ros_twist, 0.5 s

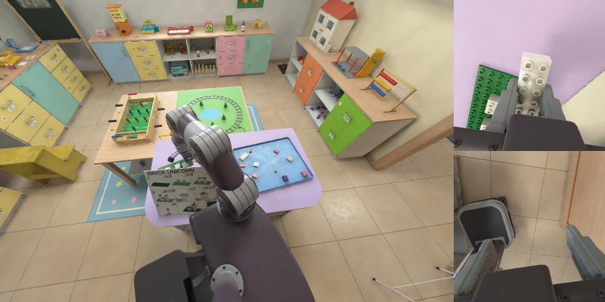R 321 -432 1032, 0 0 -100, 0 -100 0, 94. L -42 590 855, 1 -1 -100, 16 -99 2, 30. Base. Head 65 56. Camera -30 66 1673, 24 51 -83, 91 -42 0

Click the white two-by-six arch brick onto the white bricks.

right_twist: {linear: {x: -0.001, y: 0.000, z: 0.000}, angular: {x: 0.00, y: 0.00, z: 0.00}}
right_gripper: {position: 0.094}
left_twist: {linear: {x: -0.201, y: 0.064, z: -0.015}, angular: {x: 0.01, y: -0.01, z: -0.30}}
left_gripper: {position: 0.021}
cmd_vel: {linear: {x: 0.000, y: 0.000}, angular: {z: 0.000}}
head: {pan: 0.00, tilt: 0.00}
